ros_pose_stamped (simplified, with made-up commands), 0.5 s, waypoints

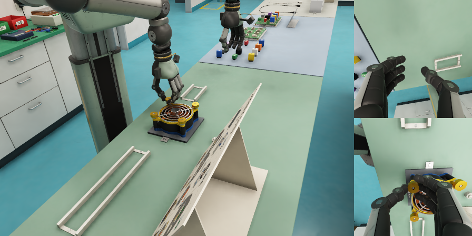R 404 35 80, 2 1 -100, 89 45 3, 20, tips 0 -19 145, 23 11 145, 0 18 147, -23 10 144. L 370 395 162, -1 -2 -100, 10 -99 2, 34, tips 0 27 145, 23 -25 147, 0 -25 147, -23 -25 146. Base. Camera 1149 -475 573, -68 49 -54, 62 78 -8
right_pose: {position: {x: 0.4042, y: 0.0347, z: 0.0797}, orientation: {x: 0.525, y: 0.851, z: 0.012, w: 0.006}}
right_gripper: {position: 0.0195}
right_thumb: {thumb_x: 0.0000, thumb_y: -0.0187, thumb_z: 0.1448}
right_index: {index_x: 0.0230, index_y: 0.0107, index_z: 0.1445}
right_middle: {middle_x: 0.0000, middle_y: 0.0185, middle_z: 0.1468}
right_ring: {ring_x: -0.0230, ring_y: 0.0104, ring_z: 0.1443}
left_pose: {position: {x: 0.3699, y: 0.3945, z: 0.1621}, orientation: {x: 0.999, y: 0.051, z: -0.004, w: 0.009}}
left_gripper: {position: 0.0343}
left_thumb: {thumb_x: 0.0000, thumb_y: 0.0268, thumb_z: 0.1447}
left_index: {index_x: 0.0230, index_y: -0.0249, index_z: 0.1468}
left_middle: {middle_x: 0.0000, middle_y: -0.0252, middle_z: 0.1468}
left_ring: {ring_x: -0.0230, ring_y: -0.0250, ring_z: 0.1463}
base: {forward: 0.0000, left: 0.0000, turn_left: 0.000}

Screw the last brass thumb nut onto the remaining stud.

right_pose: {position: {x: 0.4048, y: 0.0354, z: 0.0797}, orientation: {x: 0.271, y: 0.963, z: 0.013, w: 0.002}}
right_gripper: {position: 0.0239}
right_thumb: {thumb_x: 0.0000, thumb_y: -0.0210, thumb_z: 0.1441}
right_index: {index_x: 0.0230, index_y: 0.0129, index_z: 0.1445}
right_middle: {middle_x: 0.0000, middle_y: 0.0204, middle_z: 0.1464}
right_ring: {ring_x: -0.0230, ring_y: 0.0126, ring_z: 0.1443}
left_pose: {position: {x: 0.3701, y: 0.3948, z: 0.1619}, orientation: {x: 0.999, y: 0.051, z: -0.004, w: 0.008}}
left_gripper: {position: 0.0338}
left_thumb: {thumb_x: 0.0000, thumb_y: 0.0264, thumb_z: 0.1446}
left_index: {index_x: 0.0230, index_y: -0.0243, index_z: 0.1460}
left_middle: {middle_x: 0.0000, middle_y: -0.0250, middle_z: 0.1468}
left_ring: {ring_x: -0.0230, ring_y: -0.0253, ring_z: 0.1463}
base: {forward: 0.0001, left: 0.0000, turn_left: 0.000}
